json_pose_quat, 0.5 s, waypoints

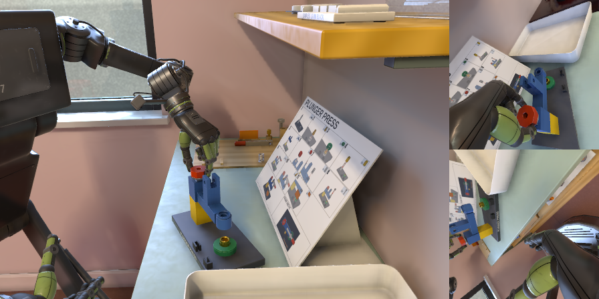R 402 -178 102, -37 91 17, 34 30 -89, 96, tips 15 -12 123, 21 106 124, 4 106 125, -13 107 122, -28 104 102. L 471 143 155, 0 0 -100, -98 21 0, 22, tips 15 -21 125, 15 -73 126, 7 -43 74, -10 -40 66, -21 -39 60. Base. Camera 859 -511 504, -41 83 -37, 90 43 -3
{"right": {"position": [0.402, -0.178, 0.102], "rotation": [0.764, -0.589, -0.261, -0.024], "gripper": 0.096, "thumb": [0.015, -0.012, 0.123], "index": [0.021, 0.106, 0.124], "middle": [0.004, 0.106, 0.125], "ring": [-0.013, 0.107, 0.122], "little": [-0.028, 0.104, 0.102]}, "left": {"position": [0.471, 0.143, 0.155], "rotation": [0.001, -0.629, 0.777, -0.001], "gripper": 0.022, "thumb": [0.015, -0.021, 0.125], "index": [0.015, -0.073, 0.126], "middle": [0.007, -0.043, 0.074], "ring": [-0.010, -0.040, 0.066], "little": [-0.021, -0.039, 0.060]}, "base": [0.000, 0.000, 0.000]}

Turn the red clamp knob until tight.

{"right": {"rotation": [0.764, -0.590, -0.261, -0.024]}, "left": {"position": [0.470, 0.143, 0.155], "rotation": [-0.002, -0.408, 0.913, 0.003], "gripper": 0.005, "thumb": [0.015, -0.033, 0.122], "index": [0.017, -0.056, 0.122], "middle": [0.007, -0.043, 0.069], "ring": [-0.010, -0.040, 0.061], "little": [-0.021, -0.040, 0.056]}}
